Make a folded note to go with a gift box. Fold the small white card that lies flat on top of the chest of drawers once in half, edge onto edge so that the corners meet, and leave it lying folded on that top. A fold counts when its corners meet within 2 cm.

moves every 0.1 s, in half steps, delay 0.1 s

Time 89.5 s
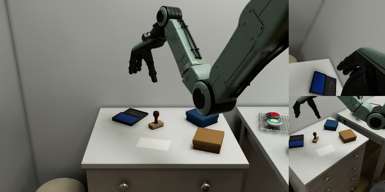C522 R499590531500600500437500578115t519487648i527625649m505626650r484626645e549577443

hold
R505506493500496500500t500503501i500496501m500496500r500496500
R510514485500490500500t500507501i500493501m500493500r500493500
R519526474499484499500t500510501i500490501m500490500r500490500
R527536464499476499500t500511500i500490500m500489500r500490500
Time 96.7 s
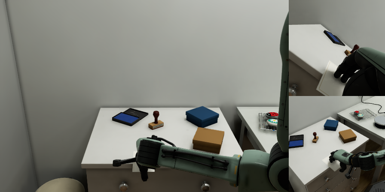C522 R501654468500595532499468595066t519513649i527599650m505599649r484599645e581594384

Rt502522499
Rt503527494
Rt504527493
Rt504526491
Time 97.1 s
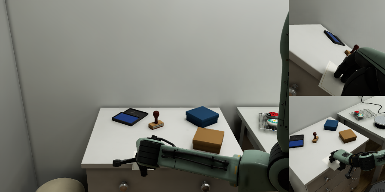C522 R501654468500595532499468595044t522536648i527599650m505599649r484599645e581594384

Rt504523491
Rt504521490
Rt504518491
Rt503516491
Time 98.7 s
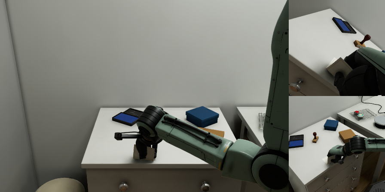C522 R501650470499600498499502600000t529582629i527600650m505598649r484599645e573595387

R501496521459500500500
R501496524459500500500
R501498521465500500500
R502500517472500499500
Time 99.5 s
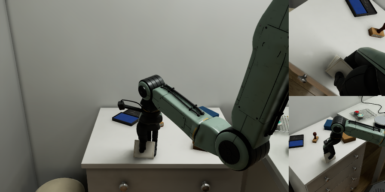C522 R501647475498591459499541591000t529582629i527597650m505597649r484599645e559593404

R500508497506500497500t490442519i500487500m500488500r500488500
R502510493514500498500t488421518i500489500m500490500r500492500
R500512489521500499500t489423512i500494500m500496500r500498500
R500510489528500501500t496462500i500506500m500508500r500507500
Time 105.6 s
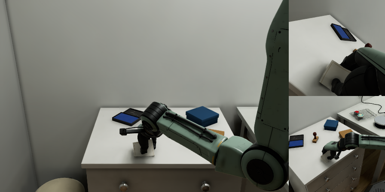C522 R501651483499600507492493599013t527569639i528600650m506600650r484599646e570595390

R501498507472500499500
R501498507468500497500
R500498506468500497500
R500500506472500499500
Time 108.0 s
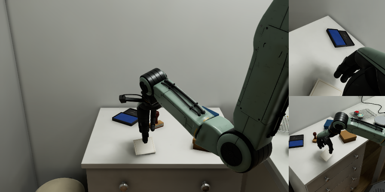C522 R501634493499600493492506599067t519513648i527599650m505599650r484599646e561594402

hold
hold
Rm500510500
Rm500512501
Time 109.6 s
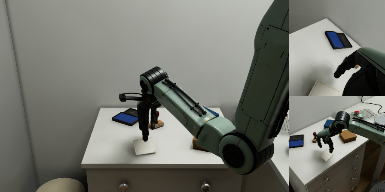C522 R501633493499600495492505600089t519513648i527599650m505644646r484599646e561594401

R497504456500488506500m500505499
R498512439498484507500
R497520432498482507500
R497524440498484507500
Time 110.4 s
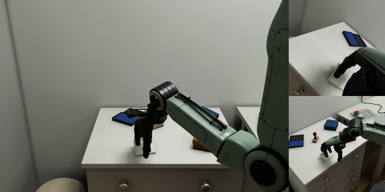C522 R499639475493600493475505597093t519513648i527599650m505651645r484599646e572595388

R498518510
R498520510
R500524508
R498526507
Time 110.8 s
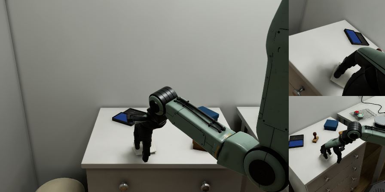C522 R499644476493599493475505597093t519513648i527599650m505651645r484599646e572595388

R498524504
R500522503
R500518500
R501518499
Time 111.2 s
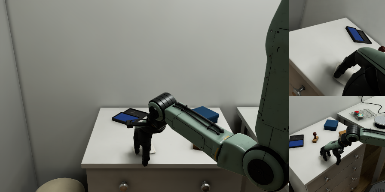C522 R498649477493599493475505597093t519513648i527598650m505651645r484599645e571595389

R503520500
R503518500
Ri500502500
R503502497
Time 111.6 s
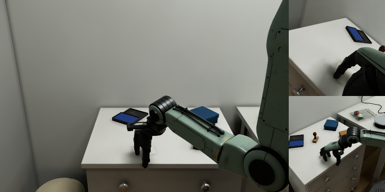C522 R498650478492600495475503597092t519513648i527596650m505651645r484598645e572595388

R503488497
R506478500
R511474503
R518486505
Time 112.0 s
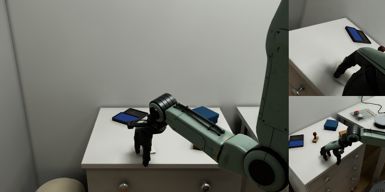C522 R499648477493600493475505597093t519513648i527598650m505651645r484599646e572595388

R524502505
R517518503
R507526502
R503526500
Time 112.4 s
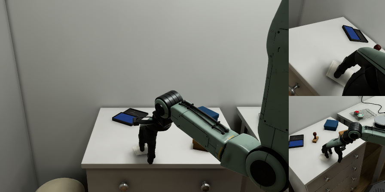C522 R503648478492599493475505597093t519513648i527599650m505651645r484600646e573595387

R500522500
R501518499
hold
R500506497
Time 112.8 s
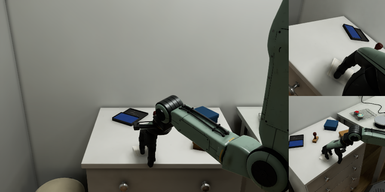C522 R503650479492600495475503597092t519513648i527597650m505651645r484599645e573595387

R500490497
R501466499
R500450500
R500464500
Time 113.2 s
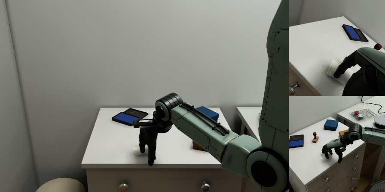C522 R503647479493600493476505597093t519513648i527598650m505651645r484599646e573595387

R500488500
R500498500
hold
R500498500t500491500i500510500m500466506r500509500
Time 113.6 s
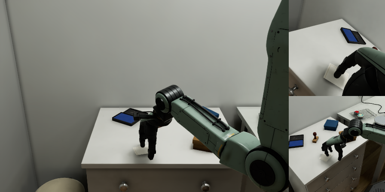C522 R504642478493599493475505597093t519513648i527599650m505651645r484599646e572595387

R500482497t500488500i500513500m500467506r500513500
R500464494t500486501i500514500r500514500
R503446486t500487501i500512500m500494500r500512500
R506432478t500490500i500507500m500503499r500511500
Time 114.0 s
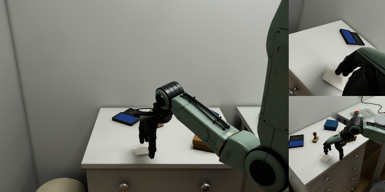C522 R504638478493599493476505597094t519502649i527611650m505619651r484612646e572595387

R510428464t500490498i500510499m500507499r500511500
R512432451
R512448454i500505499m500504500
R508466462
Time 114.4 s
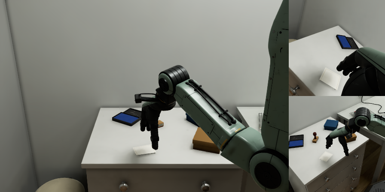C522 R506623470492600493476505597115t519489648i527624649m505624650r484625646e575595385

R506486478
R502496493
hold
hold
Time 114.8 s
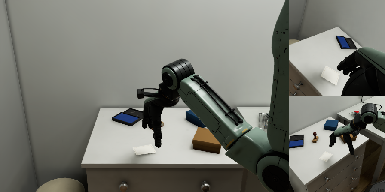C522 R507619465493599493476505597115t519487647i527625649m505626650r484626646e577594383

hold
hold
hold
hold
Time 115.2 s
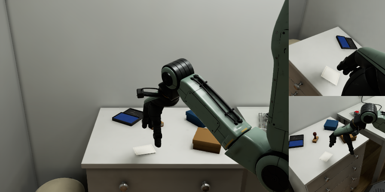C522 R507619465493599493476505597115t519487647i527625649m505626650r484626646e577594383

hold
hold
hold
hold
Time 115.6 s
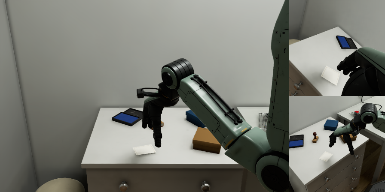C522 R507619465493599493476505597115t519487647i527625649m505626650r484626646e577595383

done
